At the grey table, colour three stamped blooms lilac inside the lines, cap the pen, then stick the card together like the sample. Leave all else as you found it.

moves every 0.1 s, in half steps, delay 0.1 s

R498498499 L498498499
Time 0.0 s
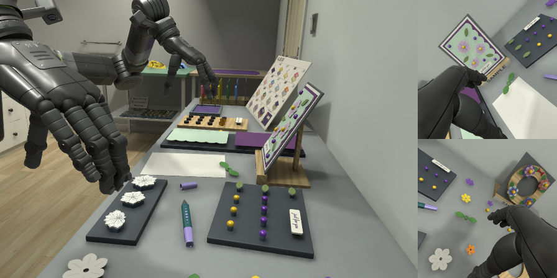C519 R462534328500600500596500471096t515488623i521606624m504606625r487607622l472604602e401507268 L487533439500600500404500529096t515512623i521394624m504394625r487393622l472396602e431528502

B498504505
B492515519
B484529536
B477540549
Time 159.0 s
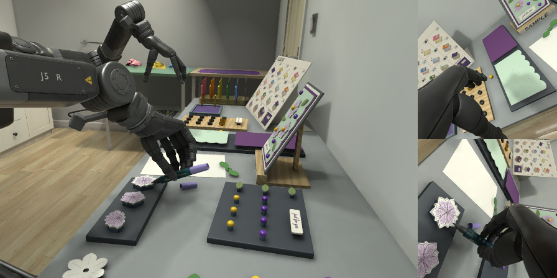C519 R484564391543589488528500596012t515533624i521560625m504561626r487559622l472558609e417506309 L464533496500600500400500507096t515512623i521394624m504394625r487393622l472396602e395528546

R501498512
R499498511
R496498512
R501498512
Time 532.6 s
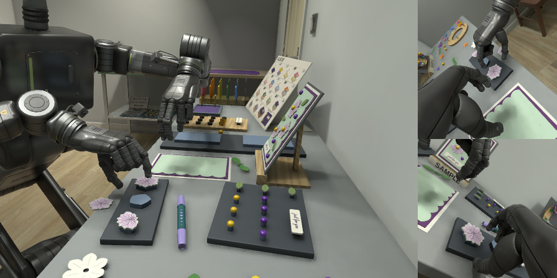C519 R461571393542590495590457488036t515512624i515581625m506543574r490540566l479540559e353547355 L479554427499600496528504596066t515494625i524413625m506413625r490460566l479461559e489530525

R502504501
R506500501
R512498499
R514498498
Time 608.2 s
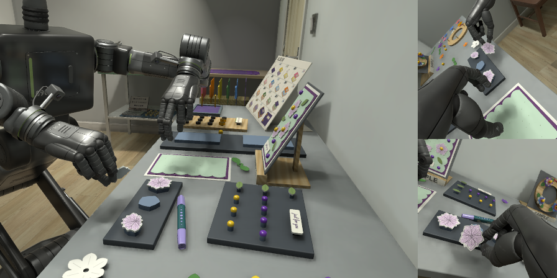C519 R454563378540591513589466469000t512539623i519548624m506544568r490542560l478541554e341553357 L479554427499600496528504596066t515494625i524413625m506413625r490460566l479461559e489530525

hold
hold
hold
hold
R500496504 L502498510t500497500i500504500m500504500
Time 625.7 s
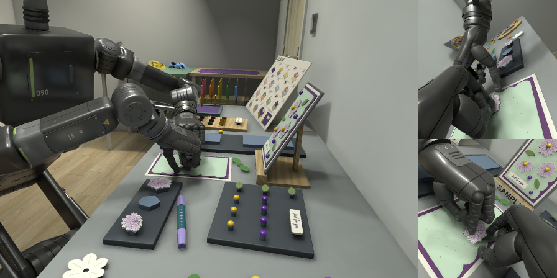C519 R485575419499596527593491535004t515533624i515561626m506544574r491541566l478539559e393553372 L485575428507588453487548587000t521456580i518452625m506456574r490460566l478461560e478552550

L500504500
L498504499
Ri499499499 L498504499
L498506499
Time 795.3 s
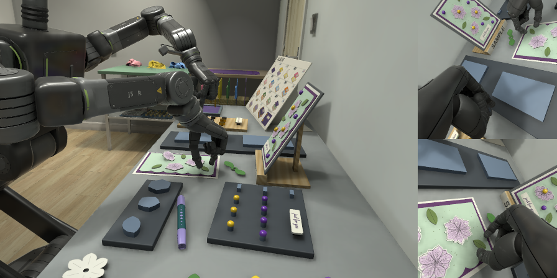C519 R499573425500600500581500559011t515528624i515566625m507542571r490539564l478539558e426523354 L496552491500600499426500568000t521456580i518454624m507456575r490460566l478461560e444485577

R488492494495500506500l500500502
R486498493495500506500m500501502r500501501
R486502493495500506500e502490501
R489508494496500507500e504492502
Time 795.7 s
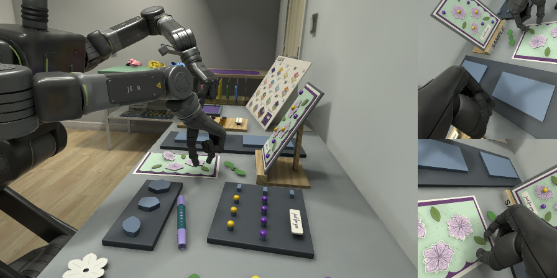C519 R497572423496600497580505559011t515528624i515566625m507543573r490540565l478539560e425521353 L496552491500600499426500568000t521456580i518454624m507456575r490460566l478461560e444485577

R493510496
R496512498499500502500
R498510499
hold
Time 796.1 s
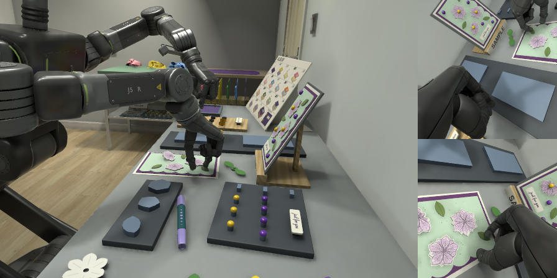C519 R496574423493600495580508559011t515528624i515565625m507543574r490540566l478539560e426521353 L496552491500600499426500568000t521456580i518454624m507456575r490460566l478461560e444485577

hold
R496500498i500501500
R496494498i500501501
R498482499
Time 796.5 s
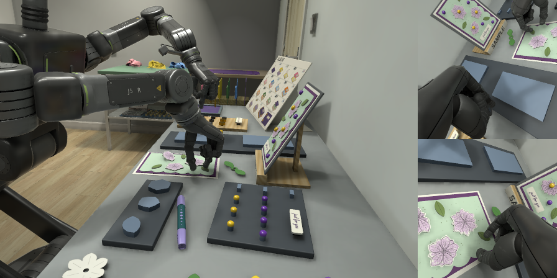C519 R496574423493600495580508559012t515528624i515566625m507543574r490540566l478539560e426521353 L496552491500600499426500568000t521456580i518454624m507456575r490460566l478461560e444485577

R501472498
R506464489500504500500
R514464478500510500500t500498500i500501499
R525466461501516498500
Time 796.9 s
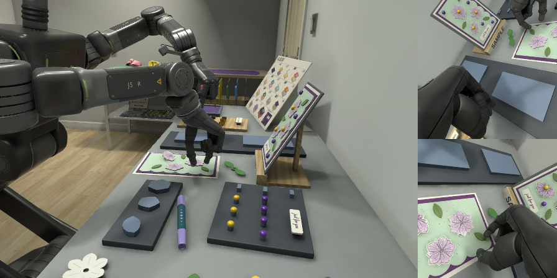C519 R497569421493600495581508557012t515528624i515566626m507543574r490540566l478539560e425519353 L496552491500600499426500568000t521456580i518454624m507456575r490460566l478461560e444485577

R537470447501522498500
R549474431502528496500i500501500
R557480421500532496500
R560484414500534496500e502490501
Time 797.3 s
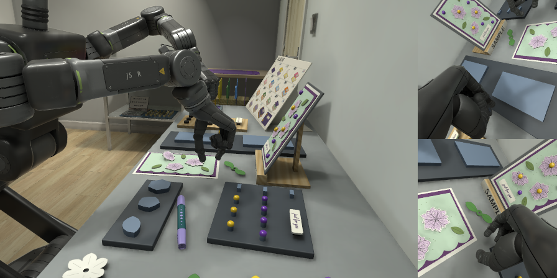C519 R505564409494600498590507543014t515526624i515567625m507543574r490540566l478539560e424517352 L496552491500600499426500568000t521456580i518454624m507456575r490460566l478461560e444485577

R558484413500534496500e504488505
R558482413500534496500
R559482416500534496500
R560486414500536496500
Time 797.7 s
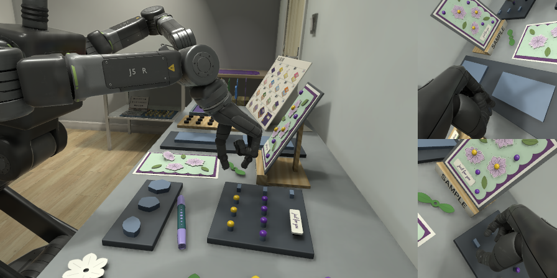C519 R518560391496600499598504520014t515526624i515567625m507543574r490540566l478539560e426515354 L495552491500600499426501568000t521456580i518454624m507456575r490460566l478461560e444485577

R560484414500534496500
R558484418500534496500
R555484420497532496500
R548486433497528496500
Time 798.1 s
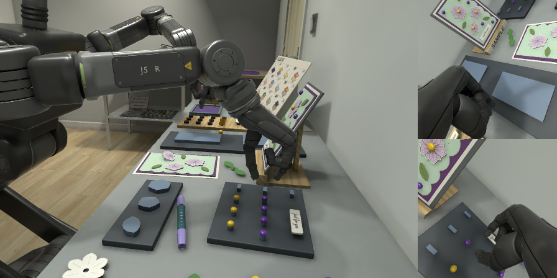C519 R531558374498600501600502496014t515526624i515567625m507543574r490540566l478539560e431515359 L496552491500600500426500568000t521456580i518454624m507456575r490460566l478461560e444485577

R539486446497522496500
R526490464499516497500
R514494478499510497500
R506496489
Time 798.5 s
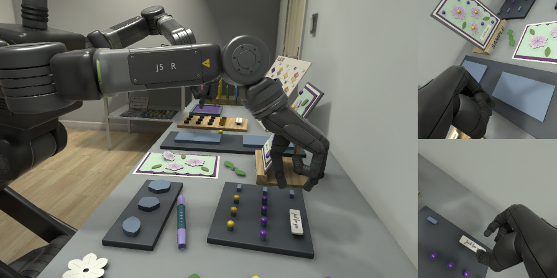C519 R538556364499600501598501481014t515526624i515567625m507543574r490540566l478539560e436514364 L496552491500600500426500568000t521456580i518454624m507456575r490460566l478461560e444485577

hold
hold
hold
R497506501
R498516499
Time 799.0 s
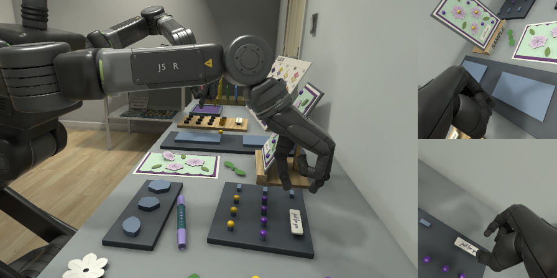C519 R539556363500600500598500480014t515526624i515567625m507543574r490540566l478539560e436514365 L496552491500600499426500568000t521456580i518454624m507456575r490460566l478461560e444485577

R498532499e502510501
R499544502
R497550501
R497548501
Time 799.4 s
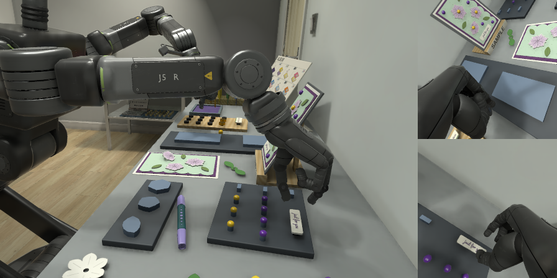C519 R539564363500600500598500480014t515526624i515567625m507543574r490540566l478539560e436518364 L496552491500600499426500568000t521456580i518454624m507456575r490460566l478461560e444485577

R497538501
R499526502
R499516502
R497506501
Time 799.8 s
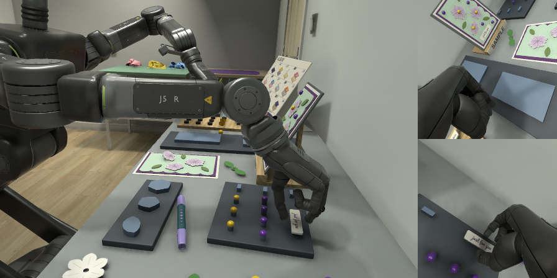C519 R539572363500600500598500480014t515526624i515567625m507543574r490540566l478539560e436521364 L495552491500600500426500568000t521456580i518454624m507456575r490460566l478461560e444485577

R497500501
hold
R497498501t500503500i500498500
Rt500505500i500496500
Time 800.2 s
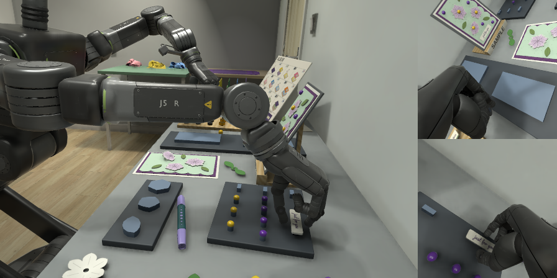C519 R539572363500600500598500480014t515526624i515567625m507543574r490540566l478539560e436521364 L496552491500600499426500568000t521456580i518454624m507456575r490460566l478461560e444485577

Rt500505500
Rt500505500i500496500
Rt500504500i500496500
Rt500502500i500496500
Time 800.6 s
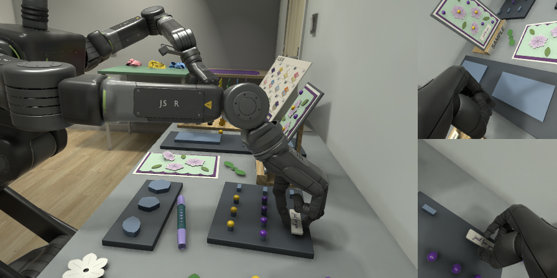C519 R539572363500600500598500480006t515531625i515563625m507543574r490540566l478539560e436521364 L496552491500600499426500568000t521456580i518454624m507456575r490460566l478461560e444485577

Rt500499500i500495500
Rt500504499i500497499l501500499
Rt501507498i501495498m500500497r500501498l501500497
Rr500500497
Rt501508498i501495498m500500497
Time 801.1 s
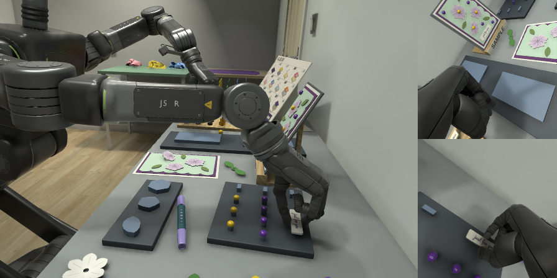C519 R539572363500600500598500480005t515532624i516561625m507543572r490540564l479539558e436521364 L496552491500600500426500568000t521456580i518454624m507456575r490460566l478461560e444485577

Ri501494499m500500497r500500497l500500497
Rm500500497r500500497
Rm500500497
Rt500507498m500500497r499501498l500501499
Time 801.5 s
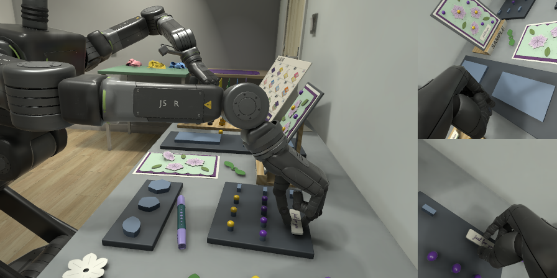C519 R539572363500600500598500480005t515532624i516561626m507543569r491540561l479539555e436521364 L495552491500600499426500568000t521456580i518454624m507456575r490460566l478461560e444485577

hold
hold
R497494501
R497490501
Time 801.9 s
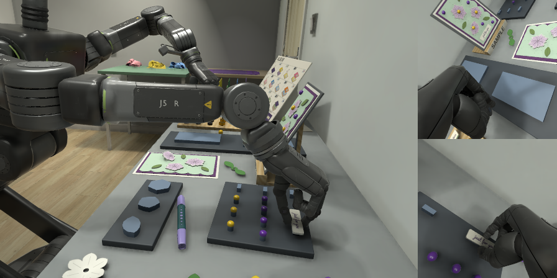C519 R539572363500600500598500480005t515533624i516561626m507544567r490541560l478540554e436521364 L496552491500600499426500568000t521456580i518454624m507456575r490460566l478461560e444485577

R497486501
R497480501
R497472501
R497464501
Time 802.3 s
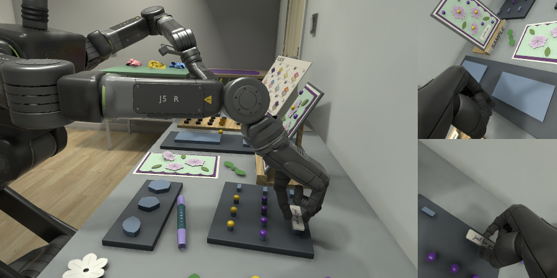C519 R539568363500600500598500480005t515533624i516562626m507544567r490541560l478540554e436520364 L496552491500600500426500568000t521456580i518454624m507456575r490460566l478461560e444485577

R497462501
R497464501
R499474502
hold
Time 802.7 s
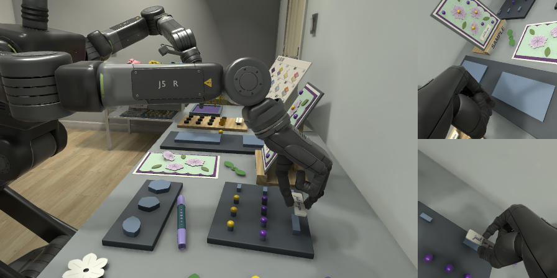C519 R539562363500600500598500480005t515533624i516562626m507544567r490541560l478540554e436517364 L495552491500600499426500568000t521456580i518454624m507456575r490460566l478461560e444485577

hold
R497498501500502500500
hold
hold
hold
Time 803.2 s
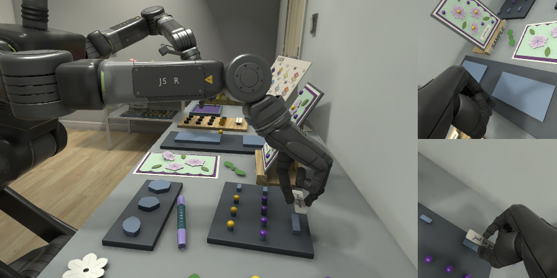C519 R539562363500600500598500480005t515533624i516562626m507544567r490541560l478540554e436517364 L496552491500600499426500568000t521456580i518454624m507456575r490460566l478461560e444485577

R492496507t502506499m500501500r500501499l500501499
R483496516
R469496529500498500500e474492473
R458498541
R444496556500496500500
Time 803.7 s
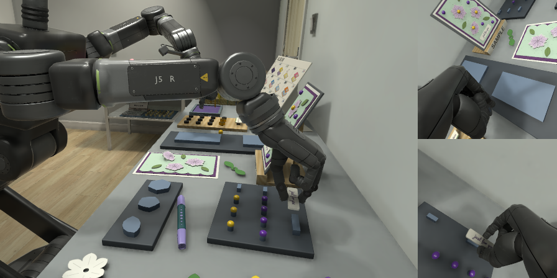C519 R535562367500600500598500480005t516533625i516561626m507544566r490542559l478541553e432516359 L496552491500600499426500568000t521456580i518454624m507456575r490460566l478461560e444485577

R430496570
R422496577500496500500
R420496580e466492474
R419496582502496501500t500506499e473490479
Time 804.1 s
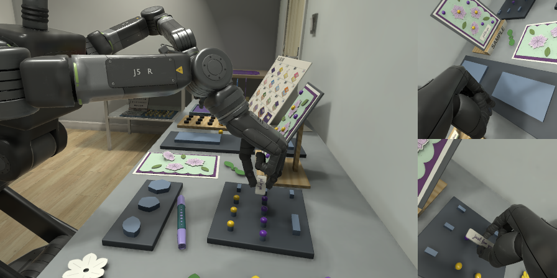C519 R521562381501600500598499483005t516533625i516561626m507544566r490542559l478541553e423515352 L495552491500600499426500568000t521456580i518454624m507456575r490460566l478461560e444485577

R418496584502496501500
R419500582501496503500
R422498581499496502500
R422496581499496502500
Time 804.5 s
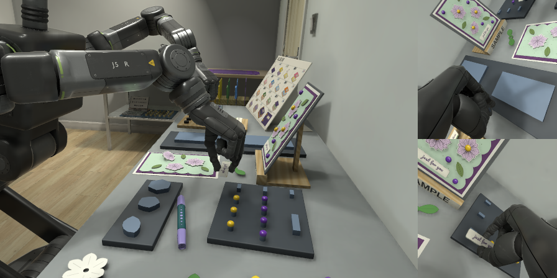C519 R505562397501600500599499485005t516533625i516561626m507544566r490542559l478541553e420514349 L496552491500600499426500568000t521456580i518454624m507456575r490460566l478461560e444485577

R420496580502496501500e504492505
R419498582502496501500
R420498580
R420498580499496502500
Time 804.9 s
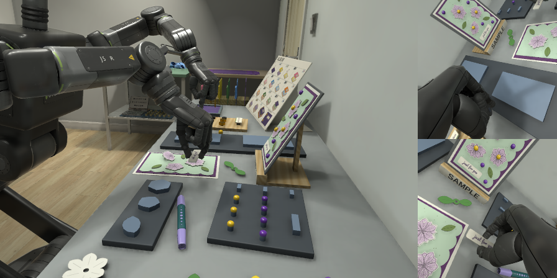C519 R489562413501600500599499487005t516533625i516561626m507544566r490542559l478541553e421513350 L495552491500600499426500568000t521456580i518454624m507456575r490460566l478461560e444485577

R422498581
R423498579502496501500e538492531
R427498575502496501500e542488537
R437498562499496502500
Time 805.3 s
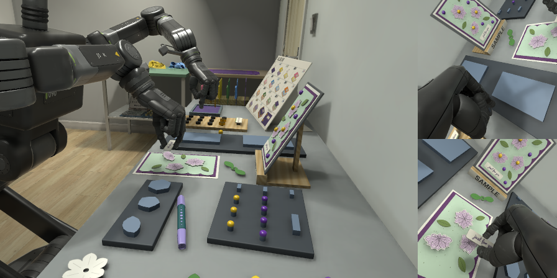C519 R473562430501600500599499490005t516533625i516561626m507544566r490542559l478541553e429512356 L496552491500600499426500568000t521456580i518454624m507456575r490460566l478461560e445485577

R449498550
R464498535500498500500
R477498522
R488498510
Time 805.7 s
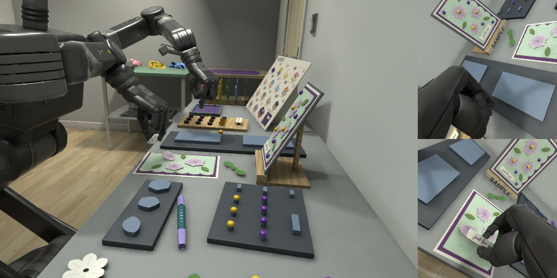C519 R464562439501600500600499492005t516533625i516561626m507544566r490542559l478541553e434511362 L496552491500600499426500568000t521456580i518454624m507456575r490460566l478461560e444485577

hold
hold
Rt499506498i501493498
hold
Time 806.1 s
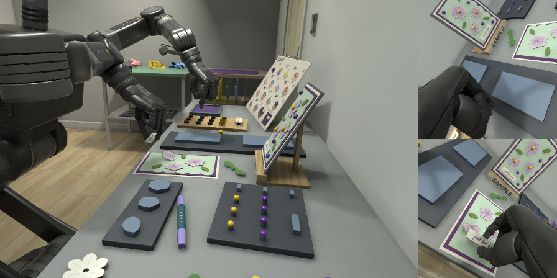C519 R463562440500600500600500492005t515533625i516561626m507544566r490542559l478541553e435511363 L496552491500600499426500568000t521456580i518454624m507456575r490460566l478461560e444485577

R498502499
R498510499
R497524501
R498538499
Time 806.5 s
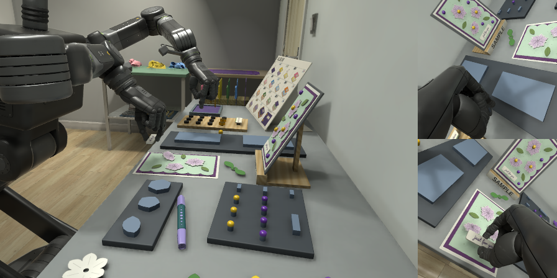C519 R463565440500600500600500492005t514533625i516561626m507544566r490542559l478541553e435513363 L495552491500600499426500568000t521456580i518454624m507456575r490460566l478461560e444485577

R496546498
R498542499e501522498
R498534499
R498524499t502506498
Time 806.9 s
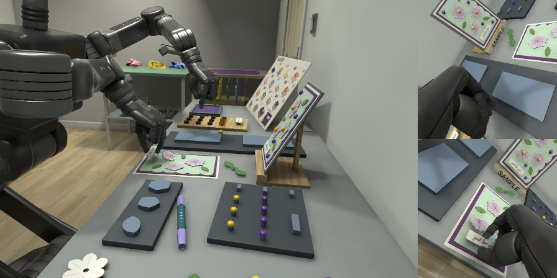C519 R463574440500600500600500492005t514533625i516561626m507544566r490542559l478541553e435517363 L496552491500600499426500568000t521456580i518454624m507456575r490460566l478461560e444485577

R498516499
R498508499
Rt500503499i500497499
R497500501t499500500i500500501
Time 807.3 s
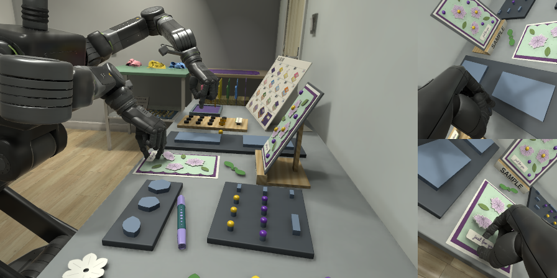C519 R463575440500600500600500492005t515532624i516561626m507544566r490542559l478541553e435519363 L496552491500600499426500568000t521456580i518454624m507456575r490460566l478461560e444485577

Rt499499500i500501500
Rt499498500i500502500
Ri500503499
Rt500499500i500502500
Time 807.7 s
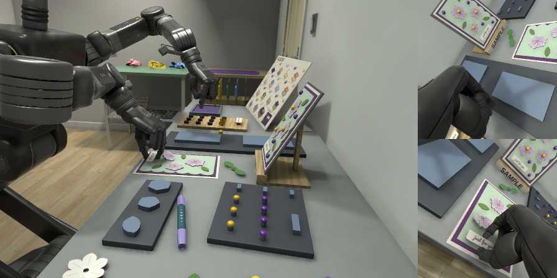C519 R463575440500600500600500492008t514530624i516562625m507544567r490542559l478541553e435519363 L496552491500600499426500568000t521456580i518454624m507456575r490460566l478461560e445485577

Rt500496500i499506500m500500501r500500501l500500501
Rt500495500i499507500m500499503r500498503l500500502
Rt500496500i499508500m500498504r500499505l500500503
Rm499499504r500499505l501498503
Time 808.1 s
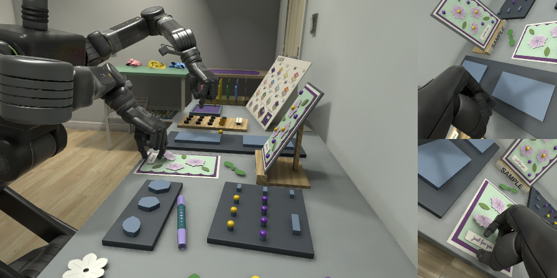C519 R463575440500600500600500492015t514526624i515569625m507543569r490540562l478541555e435519363 L496552491500600499426500568000t521456580i518454624m507456575r490460566l478461560e445485577

Rt501500500m499499503r500501503l501498503
Rr500500502l501499503
Rm500500502r500500502
Ri500499500
Rm500501502
Ri500498500
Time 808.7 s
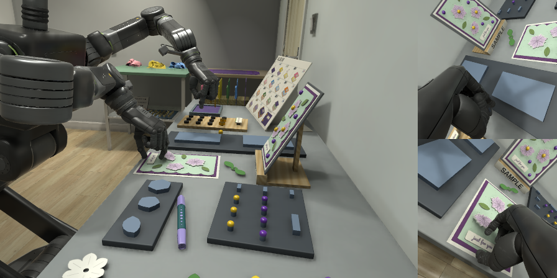C519 R463575440500600500600500492016t515526624i515571625m506543574r490540566l479539559e435519363 L496552491500600499426500568000t521456580i518454624m507456575r490460566l478461560e444485577

Ri500498500
Ri500497500
R498496499
R498492499i500497500
R498488499
R498484499i500499500
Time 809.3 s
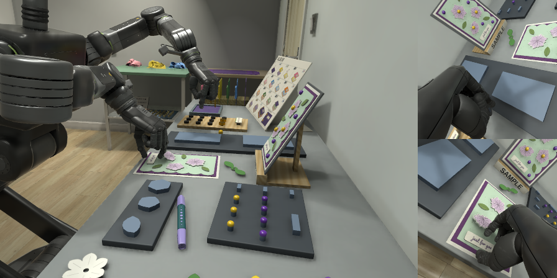C519 R463574440500600500600500492015t515526624i515568625m506543574r490540566l479539559e435519363 L496552491500600499426500568000t521456580i518454624m507456575r490460566l478461560e444485577

R496484500501500503500
R491484500
R484490501501500507500
R479494501500500509500
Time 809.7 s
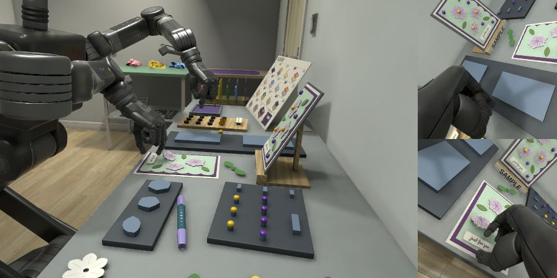C519 R462572440498600500600502492015t515526624i515567625m506543574r490540566l479539559e435517362 L496552491500600499426500568000t521456580i518454624m507456575r490460566l478461560e444485577

R478500502502500510500
R480504503501500507500
R486510502501500507500
R491512500
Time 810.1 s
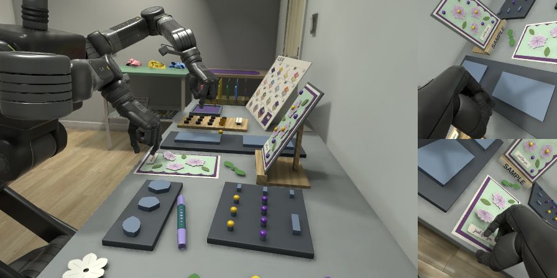C519 R458573440492600501599508492015t515526624i515567625m506543574r490540566l479539559e435518363 L496552491500600499426500568000t521456580i518454624m507456575r490460566l478461560e444485577

R496512498
R498510499
Ri500501500
hold
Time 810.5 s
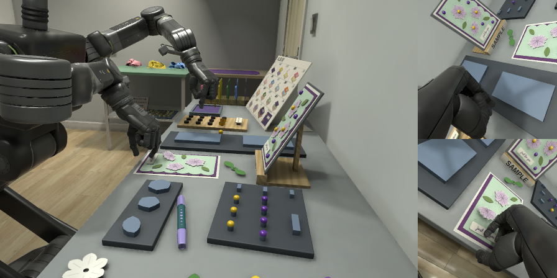C519 R458574440492600501599508492014t515526624i515566625m506543574r490540566l479539559e435519362 L495552491500600499426501568000t521456580i518454624m507456575r490460566l478461560e444485577

R498500499
R497492501i499502501e502488501
R497482501
R497472501
R498466499
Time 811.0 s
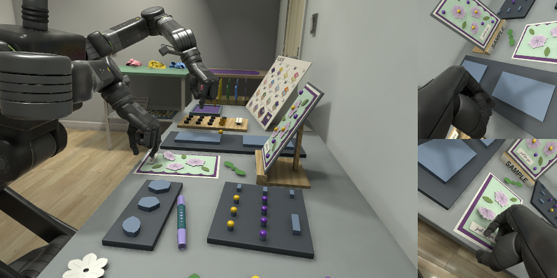C519 R458572440491600501599509492015t515526624i515569626m506543574r490540566l479539559e435516363 L496552491500600499426500568000t521456580i518454624m507456575r490460566l478461560e445485577

R498466499i500499499
R498472499
R498478499
hold
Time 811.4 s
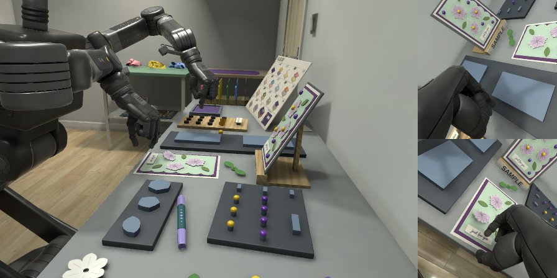C519 R457567440491600501599509492015t515526624i515568625m506543574r490540566l479539559e435513362 L495552491500600499426500568000t521456580i518454624m507456575r490460566l478461560e444485577

R498494499
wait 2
Rt500499500i500502501
Rt499491501i499511502
Rt500478502i500521502
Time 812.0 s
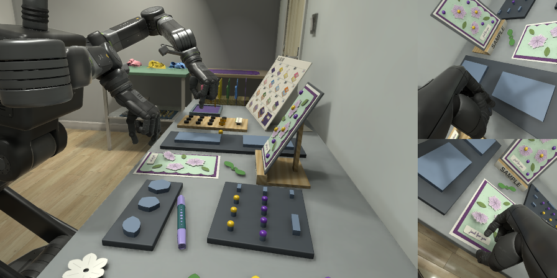C519 R458566440491600501599509492018t515524625i515571626m506543574r490540566l479539559e435513362 L496552491500600499426500568000t521456580i518454624m507456575r490460566l478461560e444485577

Rt500471501i500531499
Rt501471497i501524497
Rt500481496i500517496
Ri500507498
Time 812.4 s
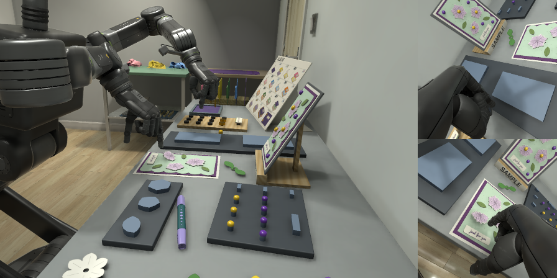C519 R458566440491600501599509492062t515495625i515600626m506543574r490540566l479539559e435513362 L496552491500600499426500568000t521456580i518454624m507456575r490460566l478461560e444485577

Rt500496499i500506498
hold
Rt500503501i500499500
R503498495t500513502i500493501
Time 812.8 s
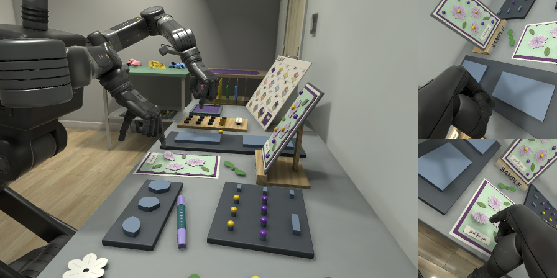C519 R458566440491600501599509492070t515488623i515603625m506543574r490540566l479539559e435513362 L496552491500600499426500568000t521456580i518454624m507456575r490460566l478461560e444485577

R511496488500502500500t500516500i500488501
R526494475501504498500t500515497
R542490463499504497500t500511491
R561490448499504497500t501512484i500494491e466494466
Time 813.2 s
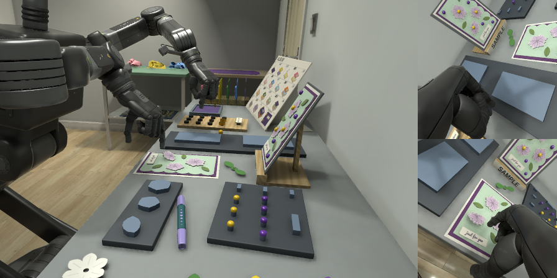C519 R461565437492600501599508490046t515505622i515590626m506543574r490540566l479539559e432513359 L496552491500600499426500568000t521456580i518454624m507456575r490460566l478461560e444485577

R577488434499506497500t501509486i500491486
R586488425500508496500t501511490i501489483
R587490423500508496500t500511496i501491488
R590490423500508496500t501510499i502490495
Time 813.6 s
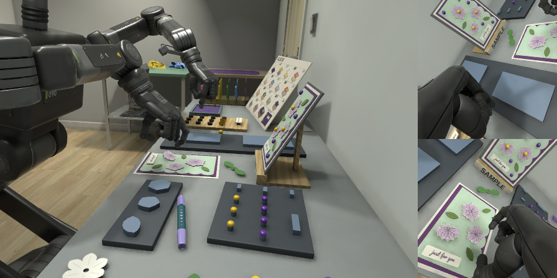C519 R478563424493600501599507486028t517518607i516579611m506543574r490540566l479539559e424513352 L496552491500600499426500568000t521456580i518454624m507456575r490460566l478461560e444485577

R590490423500508496500t501510500i501490499e487498491
R590492423498510495500i502488500
R589494424498508495500i500495500
R588498426498508495500t500502500i500495500
